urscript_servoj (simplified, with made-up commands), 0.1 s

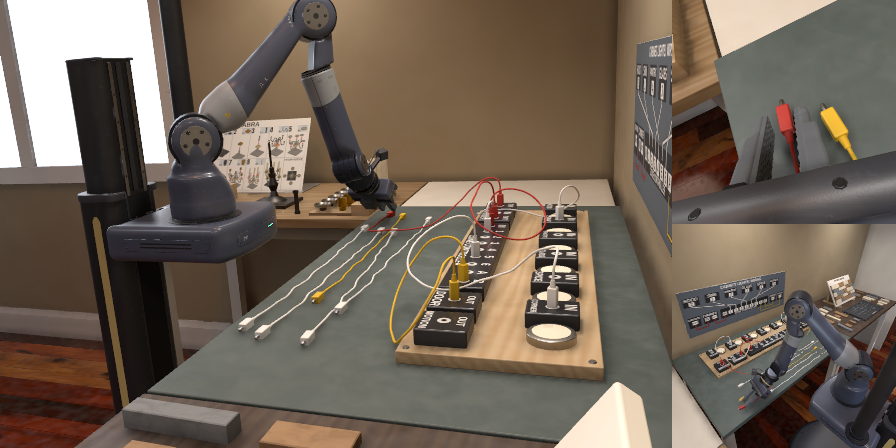R joints -33 54 110 124 44 17, 382 362 853, 16 79 -59, 98 -20 -1, 21. Torso joints 525. Base. Camera 815 -1194 1187, -34 91 -22, 94 33 -7
servoj([-0.5753, 0.9449, 1.9199, 2.1556, 0.7613, 0.2963])
rq_move(207)
set_torso([0.525])
set_base([0.000, 0.000, 0.0000])

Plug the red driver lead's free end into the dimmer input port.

servoj([-0.5930, 0.9877, 1.8761, 2.1559, 0.7600, 0.2975])
set_base([0.000, 0.000, -0.0001])
